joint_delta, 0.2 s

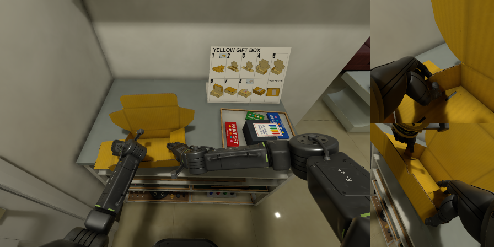R joints 59 23 -105 99 13 -51 80, 447 36 815, 3 9 -100, 87 48 7, 81, tips 3 15 105, 22 111 91, 14 120 94, -11 106 94, -27 96 80. L joints 7 8 -14 87 -37 -73 109, 530 276 793, 47 1 -88, -16 -98 -9, 0, tips 18 -30 90, 17 -42 91, 6 -38 53, -9 -36 47, -18 -35 42. Torso joints 791. Base. Camera 127 0 1456, 63 0 -78, 0 -100 0

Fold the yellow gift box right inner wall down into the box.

R550534459502564607402500t500499500i499504496m501498501r498496502l500499500 L503499500488498504505501t500484492i503515487m500500500r500501500l501501501 B500500500
